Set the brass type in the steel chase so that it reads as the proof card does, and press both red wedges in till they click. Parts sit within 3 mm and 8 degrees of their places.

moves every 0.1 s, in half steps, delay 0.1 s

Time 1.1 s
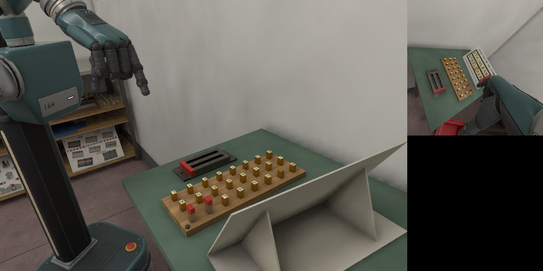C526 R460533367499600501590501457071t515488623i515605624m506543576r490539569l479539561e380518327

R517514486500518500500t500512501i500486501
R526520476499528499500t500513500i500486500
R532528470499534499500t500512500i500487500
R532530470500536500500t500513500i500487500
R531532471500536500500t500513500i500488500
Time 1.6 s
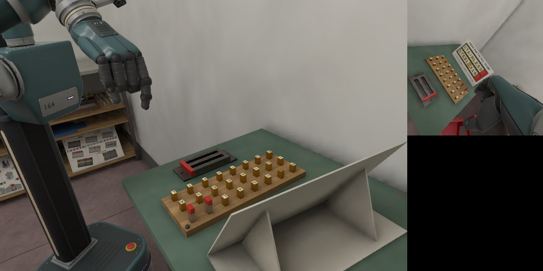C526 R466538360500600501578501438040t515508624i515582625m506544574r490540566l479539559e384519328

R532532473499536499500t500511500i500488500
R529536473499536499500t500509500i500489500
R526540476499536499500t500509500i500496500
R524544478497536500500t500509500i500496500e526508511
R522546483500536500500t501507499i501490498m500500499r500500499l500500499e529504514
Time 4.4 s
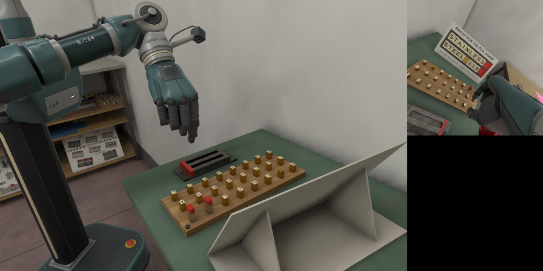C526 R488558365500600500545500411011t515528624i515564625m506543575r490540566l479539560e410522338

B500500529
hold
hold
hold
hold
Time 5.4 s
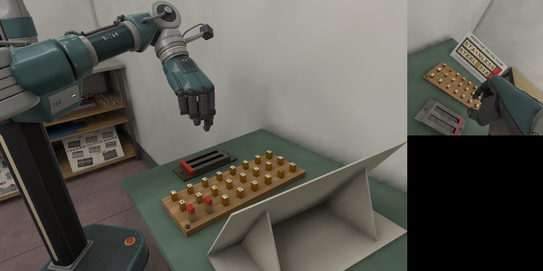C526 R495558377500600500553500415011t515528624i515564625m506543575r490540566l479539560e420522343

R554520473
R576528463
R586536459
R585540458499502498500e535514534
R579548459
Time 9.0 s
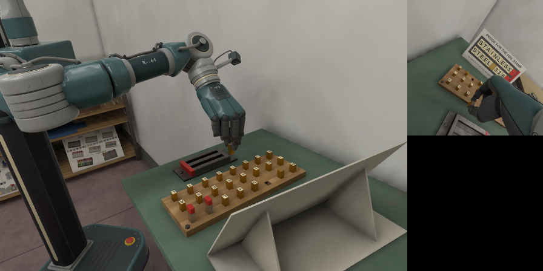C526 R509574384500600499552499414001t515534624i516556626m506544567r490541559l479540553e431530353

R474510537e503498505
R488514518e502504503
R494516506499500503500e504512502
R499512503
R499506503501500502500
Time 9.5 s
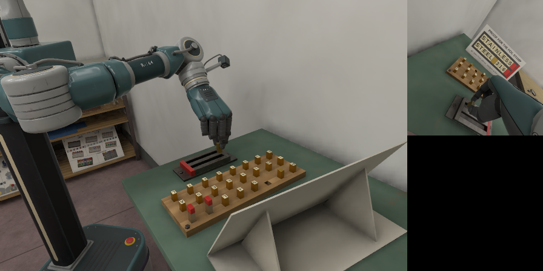C526 R504577390499600499552500414001t515534624i516556626m506544567r490541559l479540553e431530354

hold
hold
hold
hold
R500502500500502500500
R502508499498504501500
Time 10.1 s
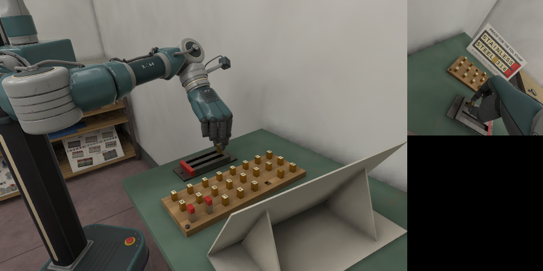C526 R504578390499600500552500414001t515534624i516556626m506544567r490541559l479540553e432531354

R503512501
R502512503
R501512504
R501510504
R499506503
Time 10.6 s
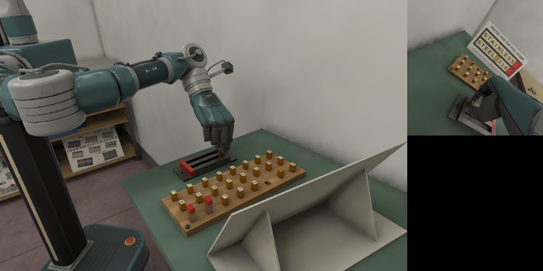C526 R505581390498600499550500414001t515534624i516556626m506544567r490541559l479540553e432532355

R499502503
hold
hold
R498500501
hold
hold
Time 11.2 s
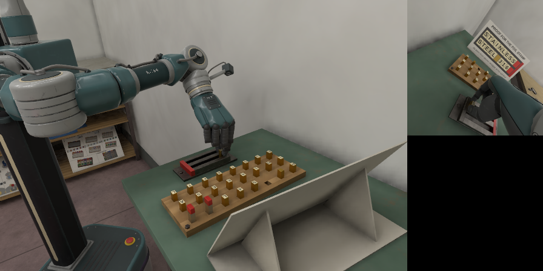C526 R505582390498600499550500414001t515534624i516556626m506544567r490541559l479540553e433533355

hold
Rt500503499i500497499
R499500503t500501500i500499500
Rt500499500i500501500
Rt500498500i500502500
R498496501t500498500i500502500
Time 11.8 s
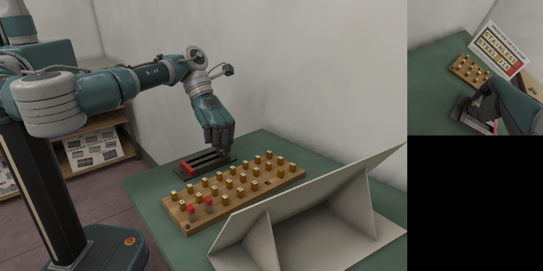C526 R505583390498600499550500413003t515533625i516557626m506544567r490541559l479540553e433533355

R498494501t500497500i499503500
R498488501i499505500m500500502r500500502l500500502
R498482501t500499500m500499503r500499503l500499502
R501480494m500498504r500498503l501498503
R502484482m500499503r500499503l501499503
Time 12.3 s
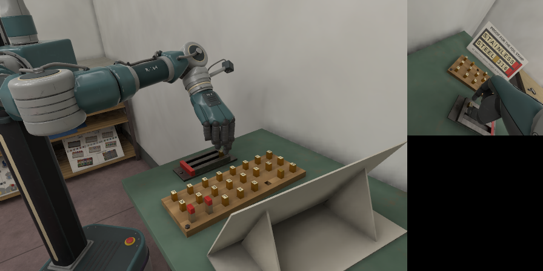C526 R505580390498600499550500414008t515530625i515562626m506543569r490540562l478539555e433532355

R508488461501498497500m500500502l500500502
R512490442m500501502r500500502l500500502
R515494432501498497500r500500502
R514498435m500501502l500500502
R510504454r500501501e484498484
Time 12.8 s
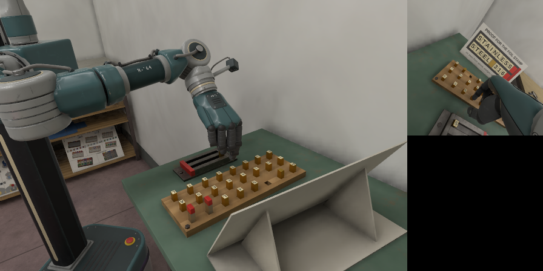C526 R509578376500600500551500414008t515530625i515563626m507543573r490539565l479538559e428531350

R505510475e488498489
R501520490
R499524498
R499516503
R499508503
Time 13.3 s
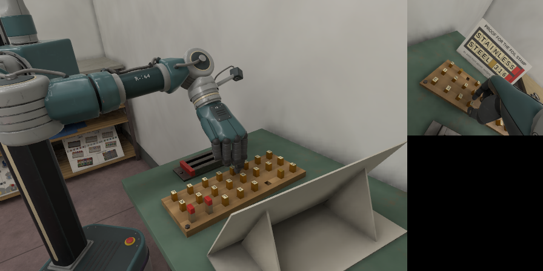C526 R510582371500600500551500414009t515530625i515563626m507544574r490540566l479539560e426532348

R499502503
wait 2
Rt500506500i501494500
hold
Rt500506500i501493500
Rt500505500i501493500
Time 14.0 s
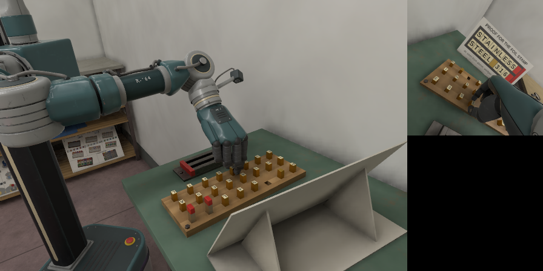C526 R510583371500600500551500414004t515533625i516560626m507544574r490540566l479539560e426533348

Rt501504498i501495498l500500499
Rt501506498i501493497m500500497r500500497l501501498
R498494501t501507497l501500497
R497484502i501495498m500500497r500500497l501500497
R496470508t501506498m500500497r500500497
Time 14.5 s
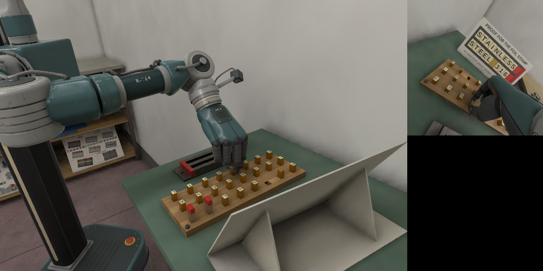C526 R510583371500600500551500414000t515535625i516557626m507544572r490540564l479539558e426533348

R493462514
R487464531t500505499i500494498m500500497r500501498l500501498
R478474551
R473486564
R470494566i501494498m500500499r499501499l500501499e512492514
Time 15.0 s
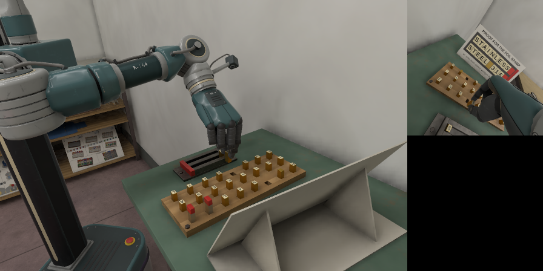C526 R507575377500600500551500414001t515535624i516557626m507544568r491541560l479540554e427530349

R475502556499500503500
R482508538
R490514521
R496516508
R497514502
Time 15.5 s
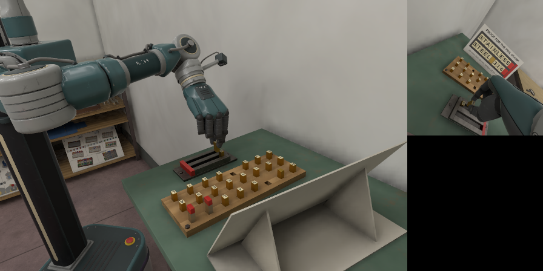C526 R502576389499600499551500414001t515535624i516557625m507544567r490542559l479541554e430530352

R498508501
hold
R499500503
hold
hold
hold
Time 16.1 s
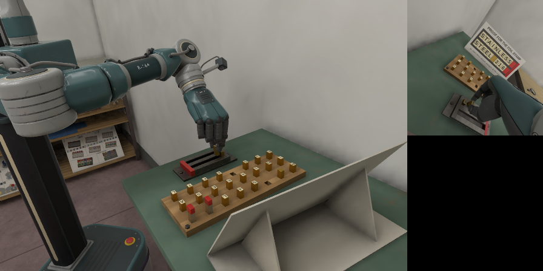C526 R502578389499600499551500414001t515535624i516557625m507544567r490542559l479541554e430531352

R499502503501504502500
R501506502503506505500
R502512503
R502514503499502503500
R502512503
R502510503t502506498
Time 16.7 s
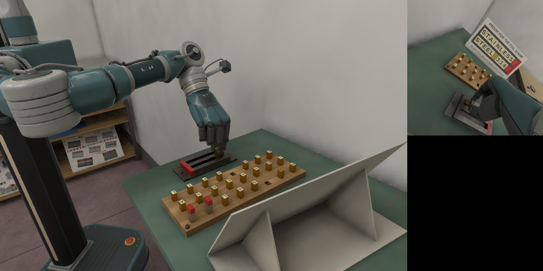C526 R502580389496600501549503413001t515535624i516557625m507544567r490542559l479541554e431532353

R501508504
hold
R499500503
hold
hold
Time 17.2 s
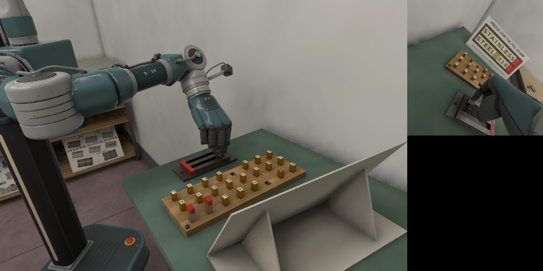C526 R503582389496600501549502413001t515535624i516557625m507544567r490542559l479541554e432533354

Rt500504499i500496499
R499500503t500501500i500499500
Rt500499500i500501500
Rt500499500
Rt501498500i500502500
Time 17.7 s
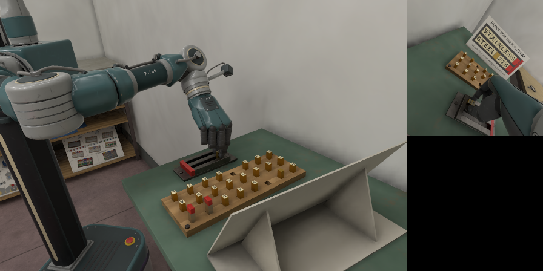C526 R503583389496600501549503413002t515534624i516558626m507544567r490542559l479541554e432533354

R498494501t501498500i500503500
R497486502t500497500
R497482499t500499500i500503500m500500502r500500502l500500502
R493482490i499502500m500499504r500499504l500500503
R486484476499500498500r500499505
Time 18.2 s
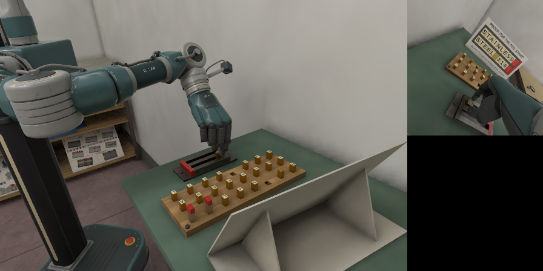C526 R503581389496600501549503413007t515531624i516561626m507544567r490542560l478541554e432532354

R474486447m500499504r500499503
R463490423501498497500m500500502r500500502l500500502e444496441
R458494412501498497500m500500502r500500502e429494434
R458496412m499501502e428498440
R458498412499498498500l500499501e428504447
